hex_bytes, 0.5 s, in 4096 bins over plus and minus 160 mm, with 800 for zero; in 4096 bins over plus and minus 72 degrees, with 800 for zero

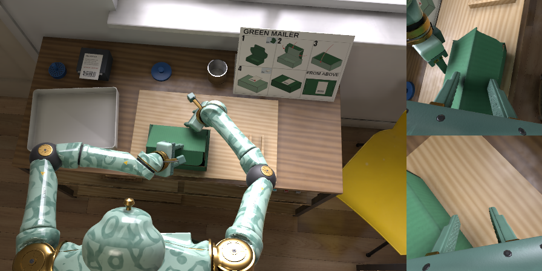R -40 1450 559, -40 88 25, 54 0 84, 50. L -79 1353 388, 45 79 41, -8 49 -87, 48. Base. Camera 1516, 0 95 32, 100 0 0

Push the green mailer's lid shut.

8008008008008008008987A88098BE84F7FB825A2C800800800
